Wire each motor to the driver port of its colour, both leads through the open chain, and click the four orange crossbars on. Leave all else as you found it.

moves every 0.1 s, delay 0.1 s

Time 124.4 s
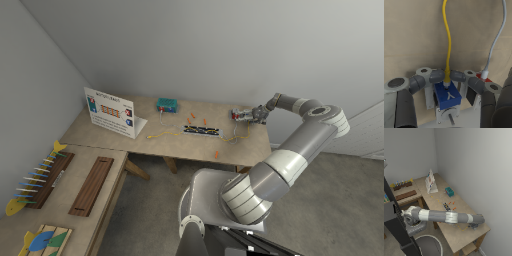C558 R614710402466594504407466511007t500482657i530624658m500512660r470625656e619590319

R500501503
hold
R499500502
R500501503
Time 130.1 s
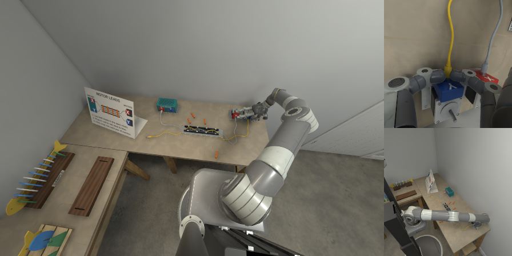C558 R615711408459591492409459506006t500484656i530624658m500513661r470625656e612605331

R499500499
R499500499
hold
R500501499
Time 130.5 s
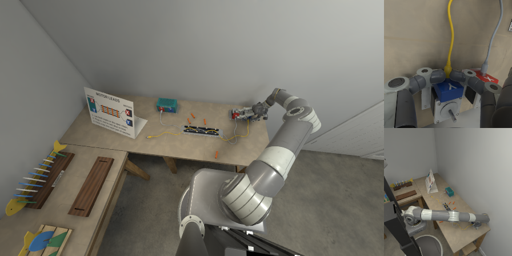C558 R615711407459591493409459506006t500484656i530624658m500513661r470625656e612604330

hold
Rt500510493i500503497m500485492r500501500
Rt500503498i500501499m500494498
Rt500499500i500500501m500501500r500499500
Rt500498500m500502500r500499501
Rt500496500m500503500
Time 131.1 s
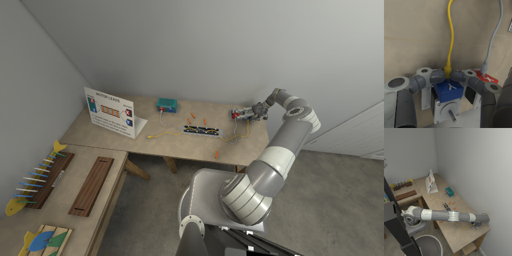C558 R615711407459591492409459505007t500483656i530623658m500514661r470625656e612604330

Rt500495500m500504500
Rt500492501i500501499m500510500
Rt500495501i500501499m500510499r500499501
Ri500501499m500505499
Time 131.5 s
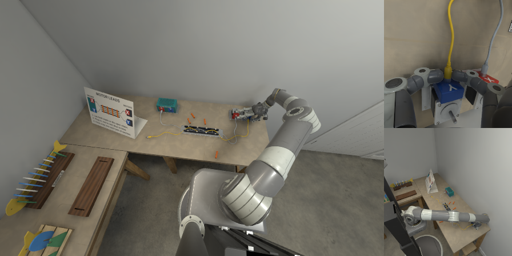C558 R615711407459591492409459506019t500478657i530624658m500520661r470626656e612604330

hold
Rt500499501
Rm500499500
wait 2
R504489499
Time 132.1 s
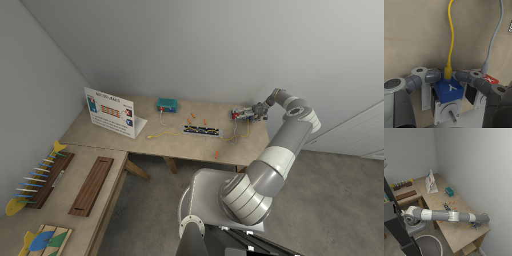C558 R615711407459591492409459506025t500475658i530624657m500523660r470625657e612604330

R507477497500499500500
R498468493500496499500
R483466490500493498500e502463489
R466472490501490498500
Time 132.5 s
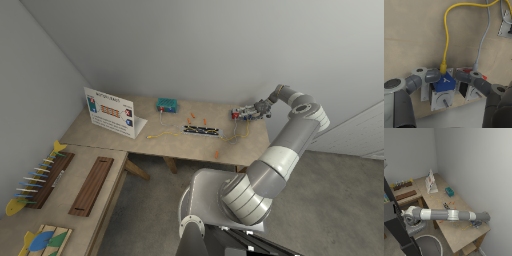C558 R613699404461592491408461500025t500475658i530624657m500523660r470625657e613592326

R453481491501487498500
R447489492500486498500
R446494492500486498500
R446497491501487498500
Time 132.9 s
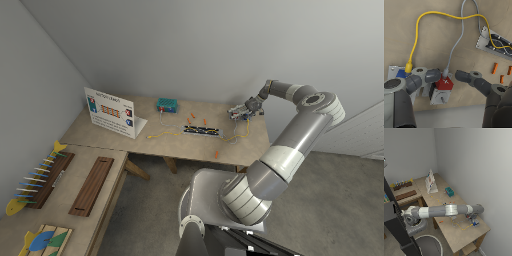C558 R591693400467593485409464481025t500475658i530624657m500523660r470625657e608579326

R446499491501487498500
R446499492501486498500
R446500492502486498500
R446500491502487498500
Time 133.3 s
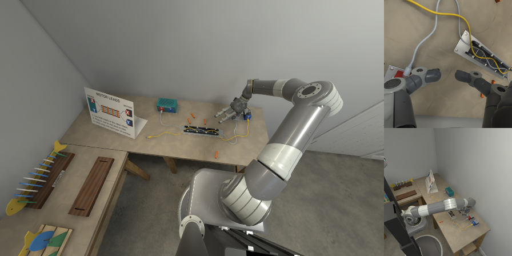C558 R567693396474595481413469461025t500475658i530624657m500523660r470625657e600571329

R446499491502487498500e480492510
R445499491502487498500
R446499491502487499500
R446499491502487499500
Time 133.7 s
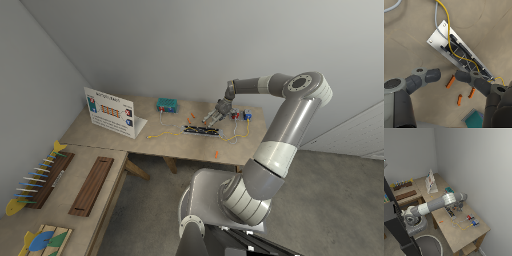C558 R543693392481596479422473443025t500475658i530624657m500523660r470625657e589567334

R446500491502487498500
R446500491502487498500
R446499491502487499500
R446500491502487499500
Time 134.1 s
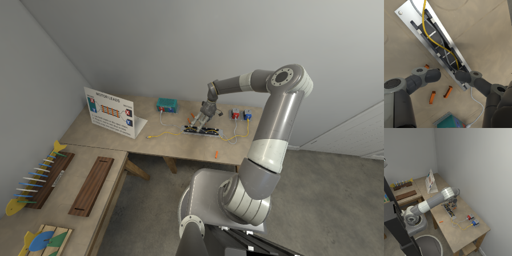C558 R519693388488597479435477428025t500475658i530624657m500523660r470625657e576565340

R446500491503487499500
R446500491503487500500e469503511
R447499491503487500500e469505510
R447499491503487500500e465504509
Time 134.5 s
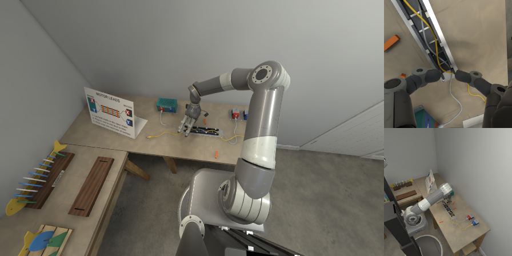C558 R495693384493598481451481415025t500475658i530624657m500523660r470625657e561566345

R446499490503486500500e462504508
R446500490503486499500e462506507
R446500491503487500500
R447500491503487500500
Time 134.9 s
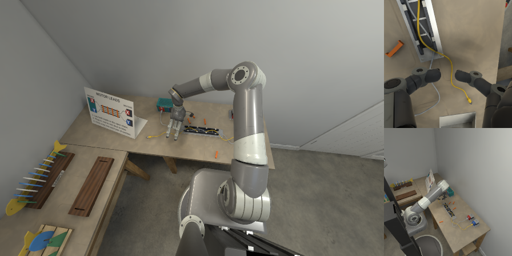C558 R471693380498599484470485406025t500475658i530624657m500523660r470625657e543569348

R447500491503487500500
R446500490503487501500
R446500490503487501500
R448503490504487501500
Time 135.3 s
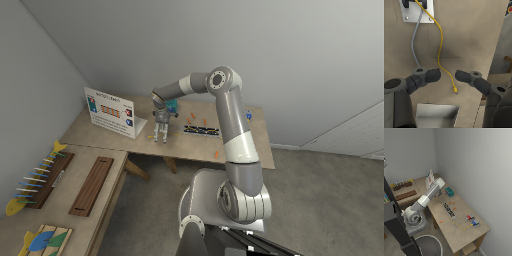C558 R447693375500599488489488401025t500475658i530624657m500523660r470625657e525574348

R448507491504487501500
R450514491503487501500
R455522492503487501500e463528496
R465524494503489502500e472528498
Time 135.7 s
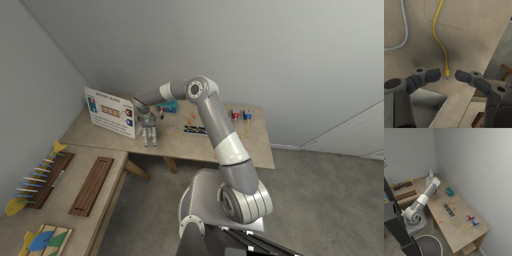C558 R426699371502600493510492401025t500475658i530624657m500523660r470625657e506584346

R476520496503492502500
R489511498502496501500
R497503500
hold
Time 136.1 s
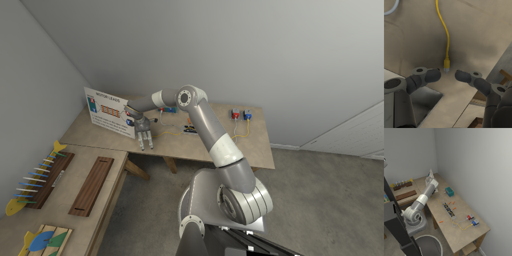C558 R419705370501600495517495402025t500475658i530624657m500523660r470625657e501590345

hold
R501500500
hold
hold
hold
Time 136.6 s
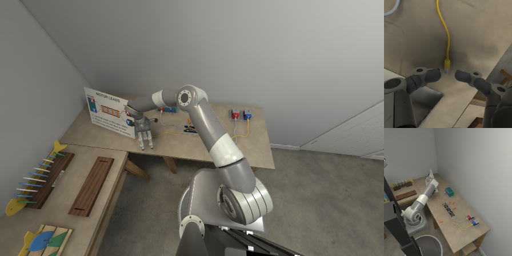C558 R419705370501600495517495402025t500475658i530624657m500523660r470625657e501589345

hold
R501511499
R501522499500499500500
R501525500
R501521500
